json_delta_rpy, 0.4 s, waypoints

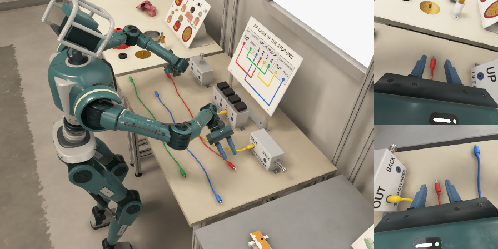R 546 -384 63, 16 -76 -63, -98 -21 0, 45. L 539 325 62, -1 79 -62, 100 1 0, 45. Base. Camera -78 -1340 1258, 30 68 -67, 92 -39 1

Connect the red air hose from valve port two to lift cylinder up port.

{"right": {"position": {"x": 2.7, "y": -6.5, "z": -15.0}, "rotation": {"roll": 0.0, "pitch": 0.0, "yaw": 0.1}, "grip": 0.28}, "left": {"position": {"x": 1.9, "y": 4.6, "z": -20.0}, "rotation": {"roll": 0.0, "pitch": -0.1, "yaw": -0.1}, "grip": 0.28}, "base": {"forward": 0.4, "left": 0.4, "turn_left": 0.0}}
